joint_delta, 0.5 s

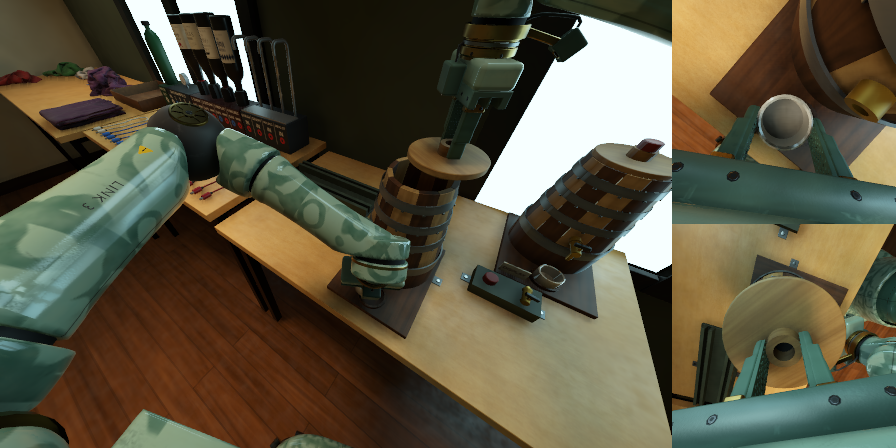R joints 126 11 -93 61 -117 129 -97, 580 -75 344, 0 -1 -100, -98 -20 0, 33. L joints 109 10 -116 111 -137 86 -88, 459 19 63, 34 5 -94, 15 -99 0, 52. Torso joints 240. Base. Head 15 45. Camera 188 21 515, 68 18 -71, 25 -97 0

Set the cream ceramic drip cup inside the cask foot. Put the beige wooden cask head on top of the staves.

R477447500444498475506491 L484459503466498501510495 B500500500
